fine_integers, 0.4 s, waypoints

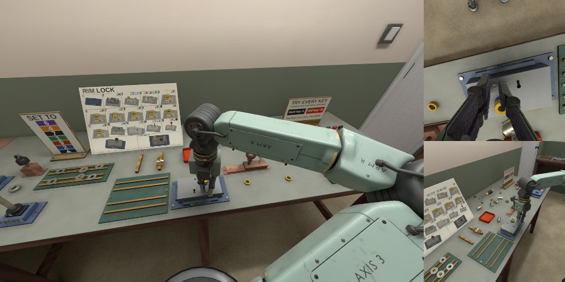R 537 -46 67, 0 0 -100, 24 97 0, 14. Base. Camera 241 -14 490, 78 -13 -61, -16 -99 0
53658,-4564,6675,3830,31131,-56,1364,0,0,0

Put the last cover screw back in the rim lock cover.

58079,-10031,8362,-6997,30629,-2,1367,-1,-11,3
